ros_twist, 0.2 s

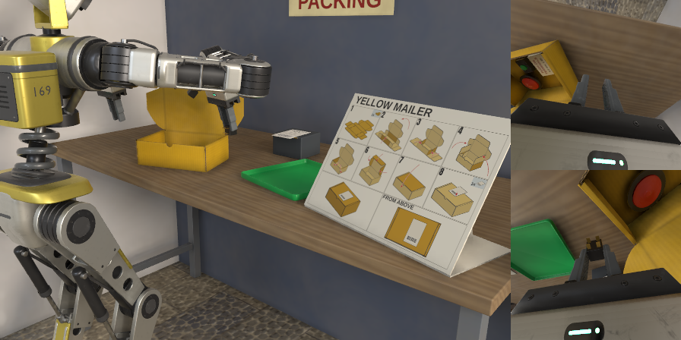R 448 -239 133, 23 -10 -97, 39 92 0, 27. L 358 139 139, 20 -6 -98, 27 96 0, 26. Base. Camera -771 -1086 438, 81 51 -29, 53 -85 -1

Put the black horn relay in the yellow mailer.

right_twist: {linear: {x: -0.049, y: 0.101, z: -0.005}, angular: {x: -0.01, y: -0.02, z: 0.73}}
right_gripper: {position: 0.022}
left_twist: {linear: {x: 0.000, y: 0.000, z: 0.000}, angular: {x: 0.00, y: 0.00, z: 0.00}}
left_gripper: {position: 0.026}
cmd_vel: {linear: {x: 0.000, y: 0.000}, angular: {z: 0.00}}
